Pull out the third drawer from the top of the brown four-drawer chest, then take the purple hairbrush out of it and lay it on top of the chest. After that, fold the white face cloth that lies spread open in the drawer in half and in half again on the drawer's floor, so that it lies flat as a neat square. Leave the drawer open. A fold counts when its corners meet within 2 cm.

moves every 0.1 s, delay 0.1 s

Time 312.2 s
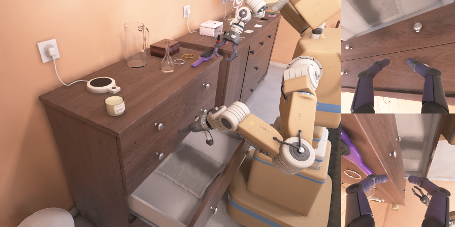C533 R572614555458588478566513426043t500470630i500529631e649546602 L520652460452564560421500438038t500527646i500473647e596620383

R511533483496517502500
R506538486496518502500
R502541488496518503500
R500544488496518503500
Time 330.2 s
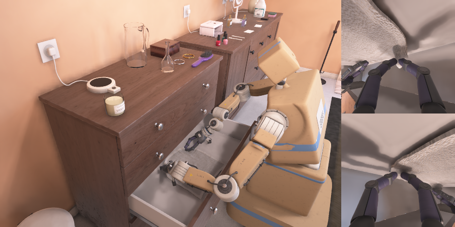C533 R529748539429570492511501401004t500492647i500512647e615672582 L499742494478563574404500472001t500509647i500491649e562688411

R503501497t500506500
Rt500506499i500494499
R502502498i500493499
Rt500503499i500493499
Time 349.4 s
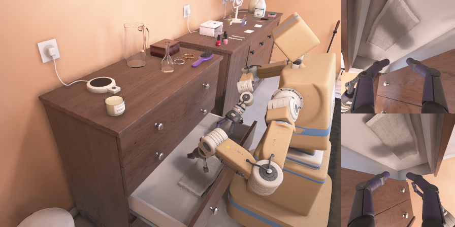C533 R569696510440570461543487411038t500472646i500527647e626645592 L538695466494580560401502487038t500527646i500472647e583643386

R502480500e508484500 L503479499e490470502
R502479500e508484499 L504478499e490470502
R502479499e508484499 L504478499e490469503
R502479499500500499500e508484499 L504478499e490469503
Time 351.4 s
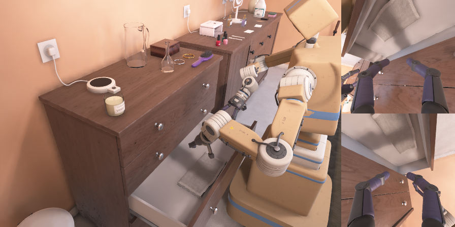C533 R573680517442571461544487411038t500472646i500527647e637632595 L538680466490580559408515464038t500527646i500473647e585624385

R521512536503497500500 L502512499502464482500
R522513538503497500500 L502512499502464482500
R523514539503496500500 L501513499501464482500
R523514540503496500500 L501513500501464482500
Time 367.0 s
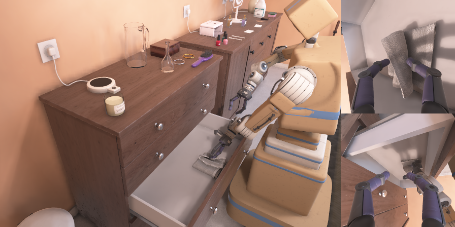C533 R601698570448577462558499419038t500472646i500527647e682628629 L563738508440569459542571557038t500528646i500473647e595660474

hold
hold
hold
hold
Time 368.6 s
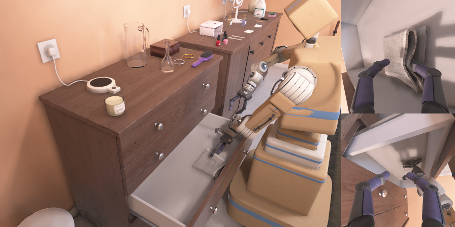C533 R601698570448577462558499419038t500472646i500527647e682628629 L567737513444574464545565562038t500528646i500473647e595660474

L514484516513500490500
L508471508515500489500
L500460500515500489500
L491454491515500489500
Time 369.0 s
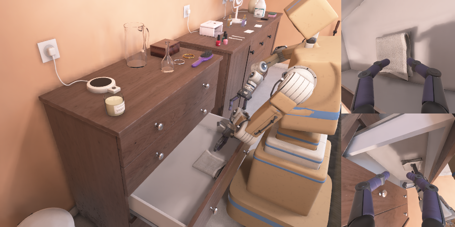C533 R601698570448577462558499419038t500472646i500527647e682628629 L571727518456588481554543572038t500528646i500473647e590663462

L485453485514500489500
L482458483512500491500e512509469
L483466484510499493500
L488477487506499496500
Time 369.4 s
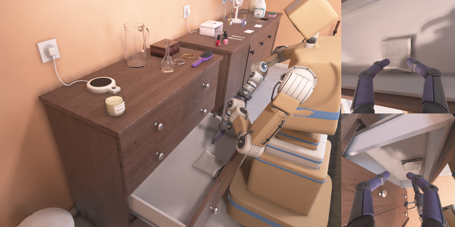C533 R601698570448577462558499419038t500472646i500527647e682628629 L565710513468595498558521578038t500528646i500473647e593666447

L493487491503500498500
L497494495
L499498498
hold
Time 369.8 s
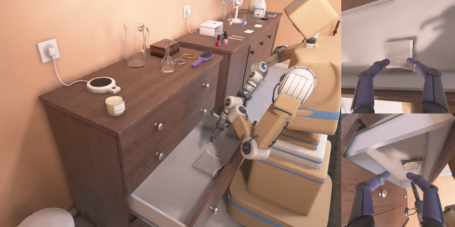C533 R601698570448577462558499419038t500472646i500527647e682628629 L563706511470596501559518579038t500528646i500473647e595667445

hold
hold
hold
L501501499
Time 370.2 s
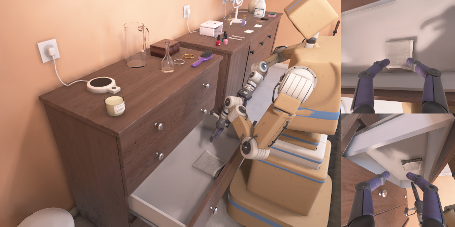C533 R601698570448577462558499419038t500472646i500527647e682628629 L563706511470595500559518579038t500528646i500473647e595667445

L502501499
hold
hold
hold
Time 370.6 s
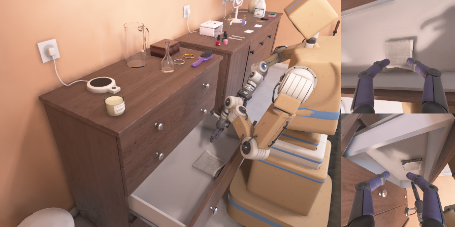C533 R601698570448577462558499419038t500472646i500527647e682628629 L563706511470595500559518579038t500528646i500473647e595667445

L502500500502500499500
L503500500503500498500
L506499501505500497500
L508498501506500495500
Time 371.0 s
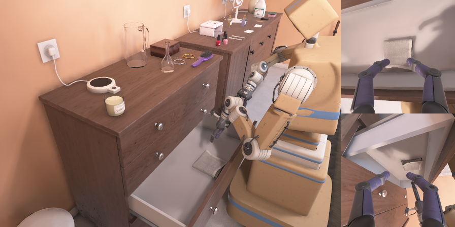C533 R601698570448577462558499419038t500472646i500527647e682628629 L564706512473596504559513579038t500528646i500473647e597667444

L511497501509500493500
L512497501510500493500
L512498501510500493500
L509498500508500494500
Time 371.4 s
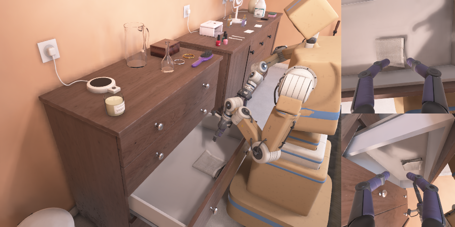C533 R601698570448577462558499419038t500472646i500527647e682628629 L569705513483597517560497580038t500528646i500473647e609670444

L506499500505500496500
L505500499503499498500
hold
hold
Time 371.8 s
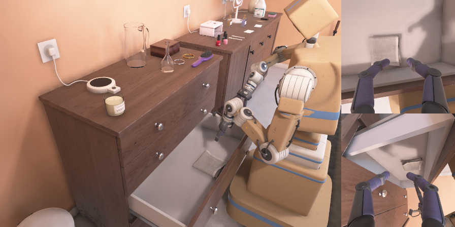C533 R601698570448577462558499419038t500472646i500527647e682628629 L571704513487597522559490580038t500528646i500473647e615670445

hold
hold
hold
hold
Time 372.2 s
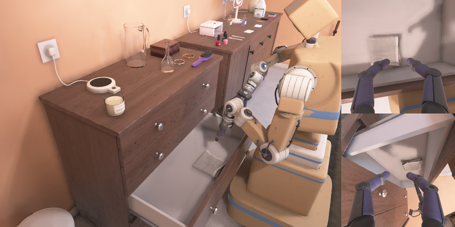C533 R601698570448577462558499419038t500472646i500527647e682628629 L571704513486597522559490580038t500528646i500473647e615670445

hold
hold
hold
hold
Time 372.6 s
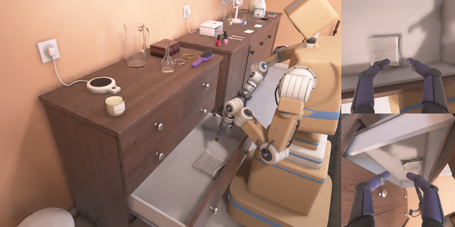C533 R601698570448577462558499419038t500472646i500527647e682628629 L571704513486597522559490580038t500528646i500473647e615670445

hold
hold
hold
hold
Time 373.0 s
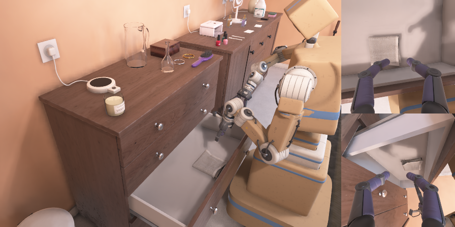C533 R601698570448577462558499419038t500472646i500527647e682628629 L571704513486597522559490580038t500528646i500473647e615670445

hold
hold
hold
hold
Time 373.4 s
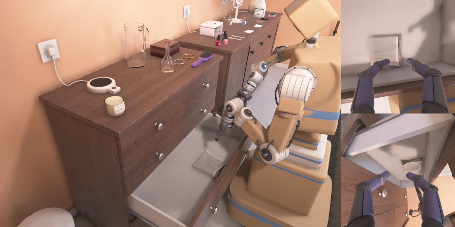C533 R601698570448577462558499419038t500472646i500527647e682628629 L571704513486597522559490580038t500528646i500473647e615670445

done
